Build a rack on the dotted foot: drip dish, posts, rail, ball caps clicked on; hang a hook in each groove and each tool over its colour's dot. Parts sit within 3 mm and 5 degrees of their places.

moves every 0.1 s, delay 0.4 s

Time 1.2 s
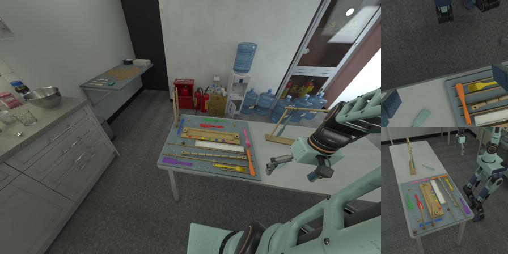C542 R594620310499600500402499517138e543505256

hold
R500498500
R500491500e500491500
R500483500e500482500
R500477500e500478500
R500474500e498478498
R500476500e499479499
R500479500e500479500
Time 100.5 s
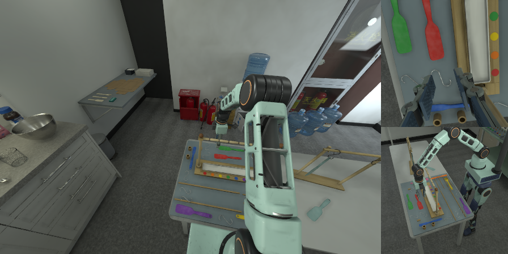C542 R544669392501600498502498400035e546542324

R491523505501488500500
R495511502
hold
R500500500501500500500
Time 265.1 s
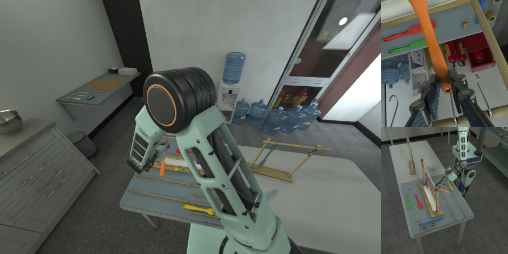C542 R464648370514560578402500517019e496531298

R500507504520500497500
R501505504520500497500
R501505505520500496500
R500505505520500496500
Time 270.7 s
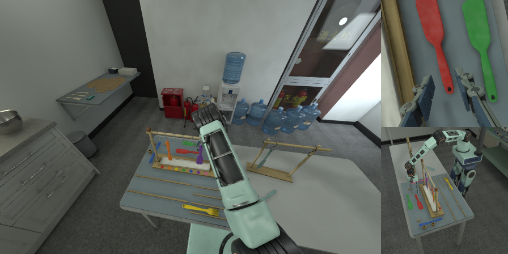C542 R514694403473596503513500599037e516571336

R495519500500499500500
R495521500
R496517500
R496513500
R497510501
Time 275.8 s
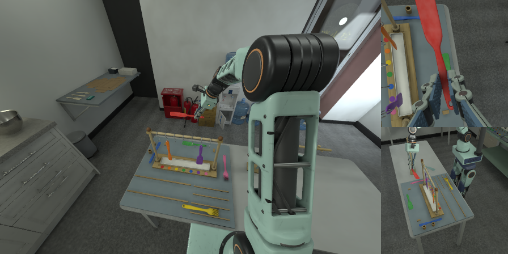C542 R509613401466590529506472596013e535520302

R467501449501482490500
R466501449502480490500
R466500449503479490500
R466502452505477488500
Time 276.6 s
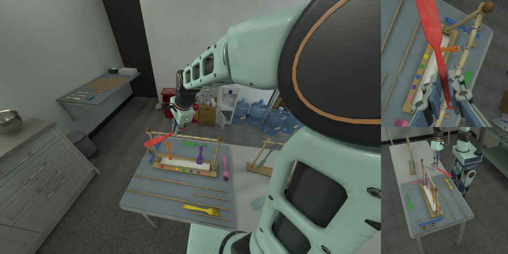C542 R481609358478595523450469581013e531507271

R466548519506480483500
R468547519507480485500
R470545519508480487500
R473539517508483490500
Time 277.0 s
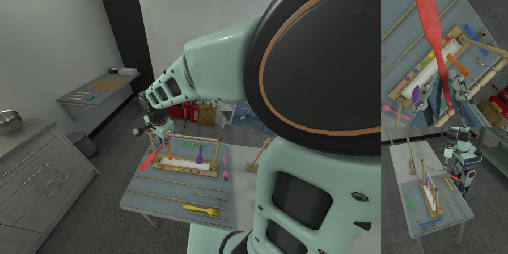C542 R467619350494596526419480555013e525508272

R480529513506487494500
R489517508503492497500
R497506505502497499500
hold
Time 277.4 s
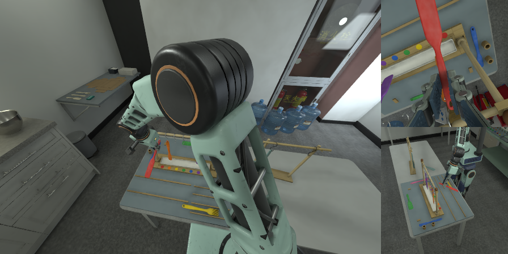C542 R453640358506593536404496527013e505520287

R501500500500500500500
R501500500
hold
hold
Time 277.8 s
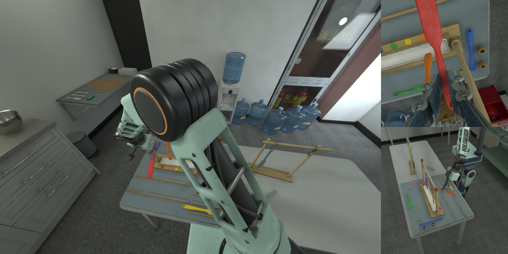C542 R449646361507591541402499517013e496526290

hold
R501502507
R502504514
R503505515
R503504513
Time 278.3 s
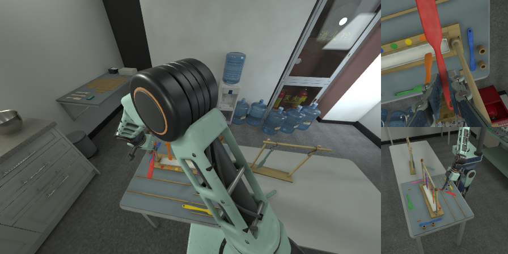C542 R449646361507591541402499517013e496526290

R502505509
R501506506501499500500
R500506505
R500506504503500499500
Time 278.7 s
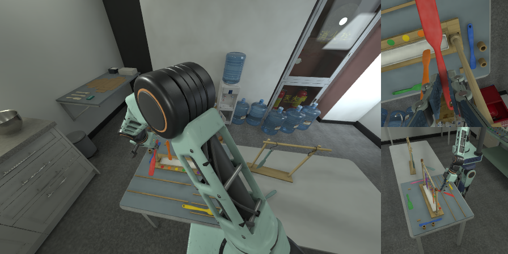C542 R450648366507591541402500518013e496528293

R501508504509500498500
R501510503514500497500
R501509504518500497500
R501508505520501497500
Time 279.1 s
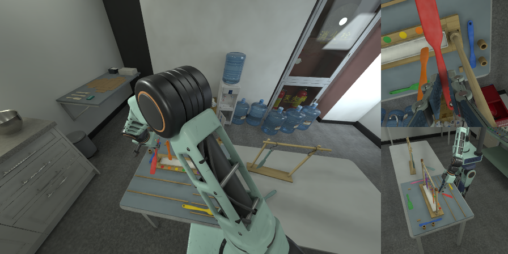C542 R450650369507591542401500517014e495530295

R501508505521501496490
R501507506521500496500e455535458
R501507507521500496500e458542459
R501506507521500497500e463547463
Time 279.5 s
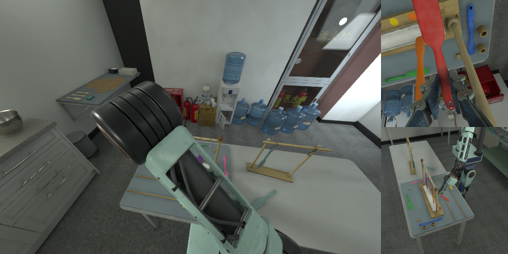C542 R451654371510579560402500517017e484533286

R501504507521500497500e469550468
R501504507520500496500e474551474
R500503506517500497500
R501503504513500498512
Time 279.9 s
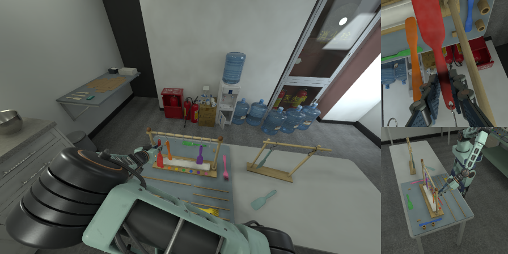C542 R452658374515556581402500518018e464548269

R501502502506499499500
hold
R500500500500500500500
hold
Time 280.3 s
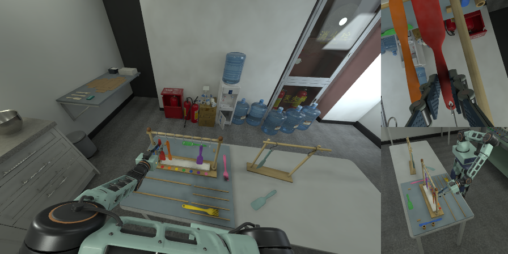C542 R452659377517531593402499518018e453569258

hold
hold
hold
hold
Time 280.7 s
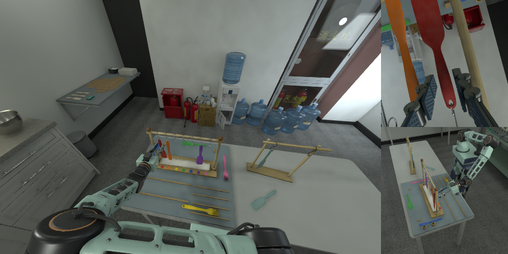C542 R452660377517528595402499518030e452573256

hold
hold
hold
hold
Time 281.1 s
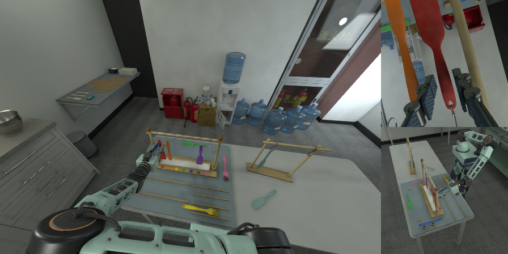C542 R452660377517528594402499518030e452573256

R498497489
R496491478
R495481474498500500500
R496472479495500500507
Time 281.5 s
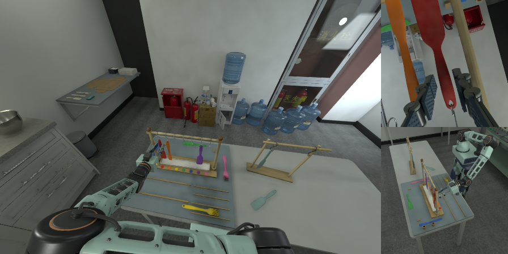C542 R452660377517528594402499518030e452573256

R498459488492501501500
R500447496490501501500
R504443502489500502500
R508444504488500502500
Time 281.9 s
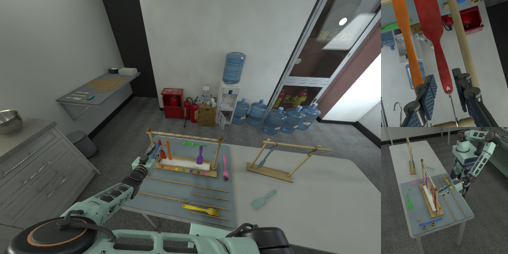C542 R451654369516530594402500517030e454567251

R521452507487500502500
R535462511486500502500
R548478515486500502500
R553492517488500502500
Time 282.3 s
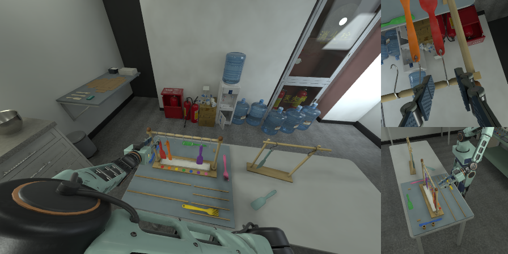C542 R451631367515545588401500517037e468539253

R555499518489500501500
R556500518489500501500
R556500517489500501500
R556500517488500501500
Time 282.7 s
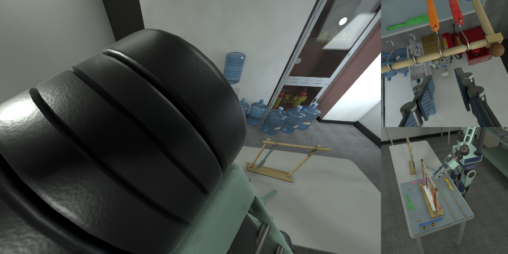C542 R468618371513563576401500517037e493518262

R555500517488500502500
R556500518489500502500
R557500518489500501500
R557500517489500501500
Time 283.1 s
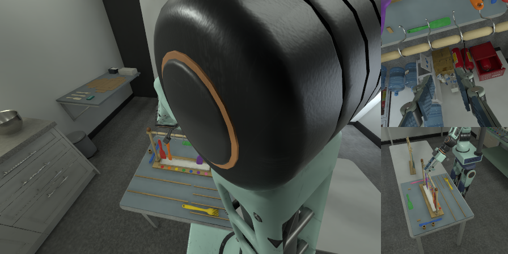C542 R492618379511575565401501516037e510512270

R557501517489500501500
R557501517489499501500
R557503518488499502500
R556508517488500502500
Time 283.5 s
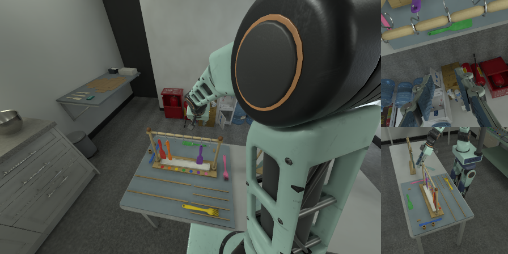C542 R516618387509586551401501516037e524510278

R548522514487500502500
R538536511486500502500
R523549507486500502500
R510556503488500501500
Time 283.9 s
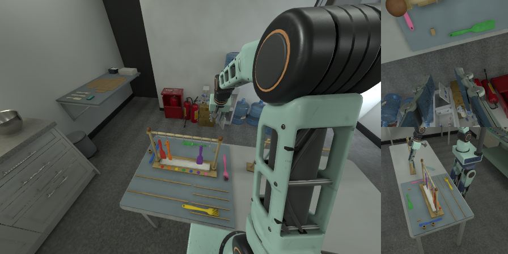C542 R540618395506593535401500515037e534514290

R503558500489499501500
R501558498490499501500
R503559497490500502500
R505558495489500502500
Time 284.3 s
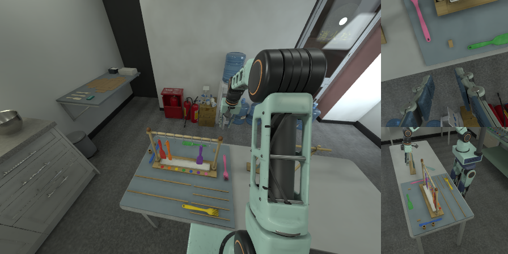C542 R554636399502599514401500515037e542526309

R510557492489500502500
R515555489490500501500
R518551486490500501500
R519546486491500502500
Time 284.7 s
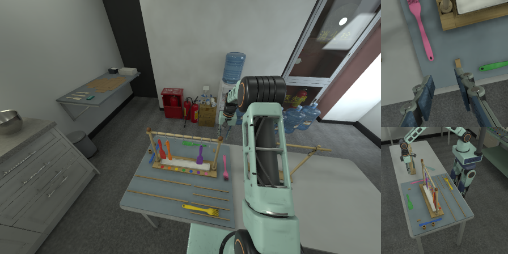C542 R555661398499600497401500514037e545543325

R515536489493500502500
R510524492495500501500
R504511496
hold
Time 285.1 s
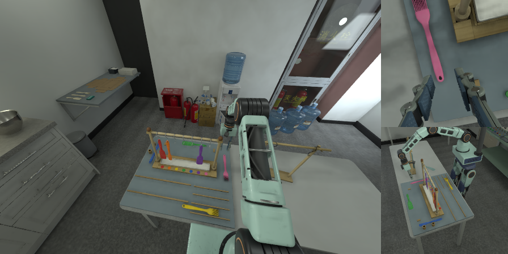C542 R562685393497598480401500514037e550564336

hold
hold
R500500500
hold
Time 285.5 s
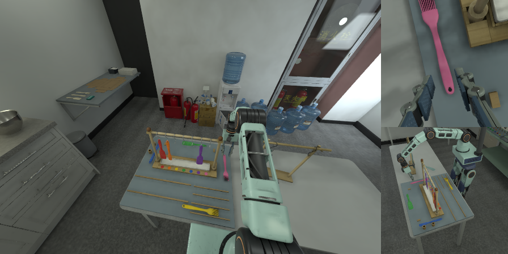C542 R565694390495596474401499514037e554576338

hold
R500509498
R499518495
R499521494
R499518495
R500513496
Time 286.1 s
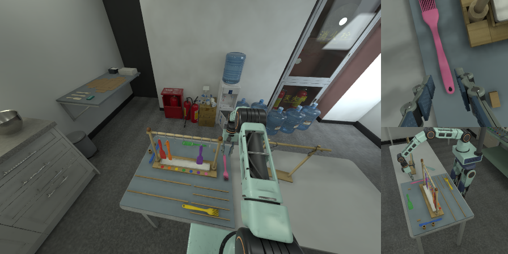C542 R566694390496597475401499514037e554576339

R500510497
R499508498
R499507498
R500504499
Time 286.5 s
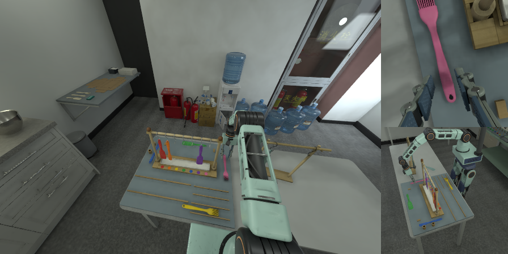C542 R565702388496597474401499514037e554580339

hold
R500501500500500500474
hold
hold
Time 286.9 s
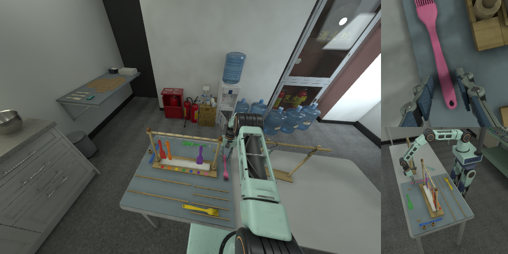C542 R565706387496597475401499514037e554582340

hold
hold
hold
hold
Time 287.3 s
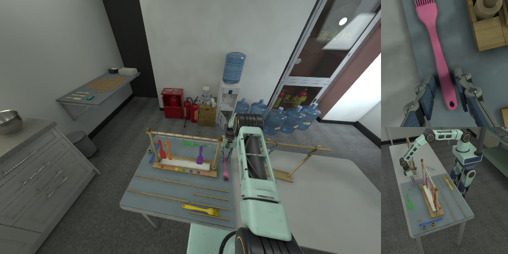C542 R565706387496597475401499514026e554582340

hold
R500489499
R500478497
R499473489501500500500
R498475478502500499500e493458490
